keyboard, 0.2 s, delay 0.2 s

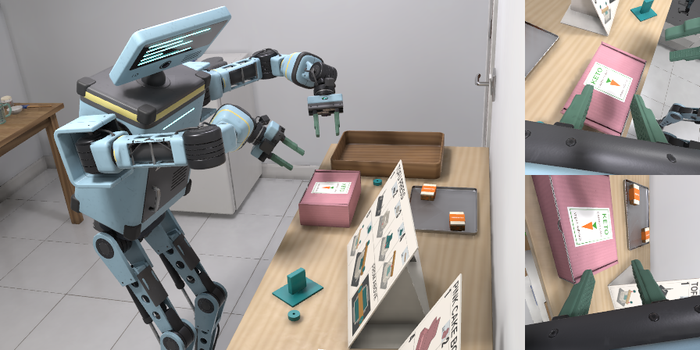R 14 774 1695, 77 64 -9, 63 -77 -7, 50. L 126 752 1826, -4 68 -74, -100 1 6, 51. Base. Camera 974, -5 43 90, 99 11 0

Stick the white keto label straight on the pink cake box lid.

esc
